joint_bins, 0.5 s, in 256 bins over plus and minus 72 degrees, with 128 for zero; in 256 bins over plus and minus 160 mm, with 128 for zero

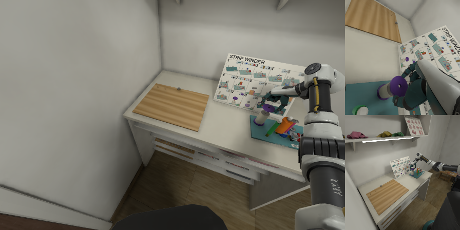R joints 53 50 55 62 -89 -50, 528 -580 135, 0 0 -100, 89 46 0, 33, tips 15 14 124, 15 79 125, 6 44 65, -10 42 57, -22 41 52. Torso joints 317. Base. Head -8 43. Camera 101 -18 598, 68 -10 -72, -14 -99 0

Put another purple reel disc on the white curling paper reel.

126 127 126 128 131 126 48 128 128 128 128 128 128 128 128 128 128 128 128 128 128 128 128 128 128 128 128 128
